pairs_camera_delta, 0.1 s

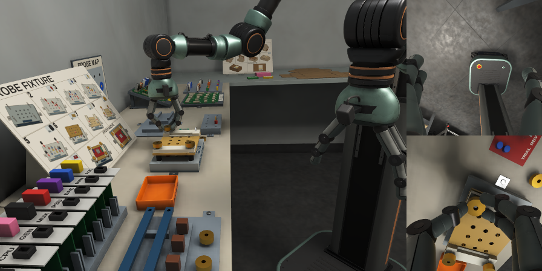R -114 -31 869, 5 94 35, 93 -17 32, 15, tips 0 -16 144, 12 15 145, -12 16 146. L 260 60 475, 5 94 35, -61 -25 75, 126, tips 0 75 145, 12 -74 147, -12 -74 147. Base. Camera 348, -5 -94 -35

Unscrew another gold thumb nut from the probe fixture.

R: position x=+1 y=-1 z=+0 rotation rx=+0.0 ry=+0.4 rz=+0.1 grip=-13 thumb thumb_x=+0 thumb_y=-1 thumb_z=+0 index index_x=+0 index_y=+1 index_z=+0 middle middle_x=+0 middle_y=+1 middle_z=+0 | L: position x=+0 y=+0 z=+0 rotation rx=+0.0 ry=+0.0 rz=+0.1 | base forward=+0 left=+0 turn_left=+0.0
